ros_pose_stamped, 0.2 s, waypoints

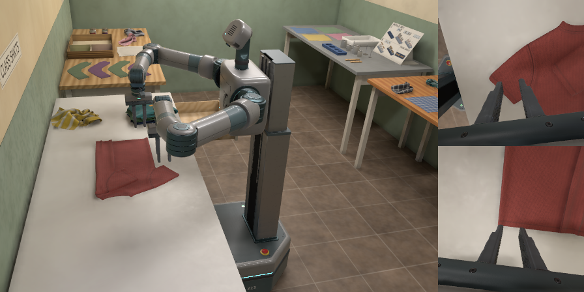R 513 -186 878, 0 -1 -100, 100 1 0, 34. L 434 169 878, 0 0 -100, 100 1 0, 34. Base. Camera 599 1710 1805, -23 -84 -49, -97 24 4
right_pose: {position: {x: 0.5135, y: -0.1855, z: 0.8779}, orientation: {x: 0.704, y: 0.710, z: -0.002, w: 0.002}}
right_gripper: {position: 0.0340}
left_pose: {position: {x: 0.4344, y: 0.1695, z: 0.8777}, orientation: {x: -0.703, y: -0.712, z: -0.001, w: 0.002}}
left_gripper: {position: 0.0344}
base: {forward: 0.0000, left: 0.0000, turn_left: 0.000}

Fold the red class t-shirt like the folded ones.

right_pose: {position: {x: 0.5051, y: -0.1859, z: 0.8311}, orientation: {x: 0.704, y: 0.710, z: 0.000, w: 0.002}}
left_pose: {position: {x: 0.4153, y: 0.1662, z: 0.8309}, orientation: {x: -0.703, y: -0.711, z: 0.000, w: 0.001}}
